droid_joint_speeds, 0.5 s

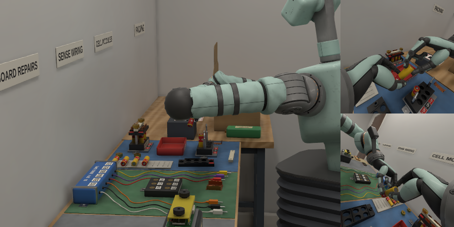R joints 70 36 -44 83 131 -54 -19, 545 53 174, -17 63 -76, 32 77 56, 6, tips 13 27 104, 13 52 105, 6 38 53. L joints 76 68 -70 125 44 -54 146, 540 79 149, 20 -74 -64, -97 -26 0, 12, tips 13 -22 104, 13 -56 105, 5 -38 53. Torso joints 188. Base. Camera -609 1670 588, 60 -77 -21, -79 -61 -2

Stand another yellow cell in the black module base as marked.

[0.03, 0.09, -0.05, 0.01, 0.04, -0.02, -0.01, 1.00, 0.000, 0.000, 0.000, 0.000, 0.000, 0.000, 0.000, 0.000, 0.000, 0.03, 0.12, 0.01, 0.06, 0.08, 0.04, -0.04, 0.80, 0.000, 0.003, 0.000, 0.000, -0.006, 0.000, 0.000, 0.002, 0.015, 0.000, 0.000, 0.000, 0.000]
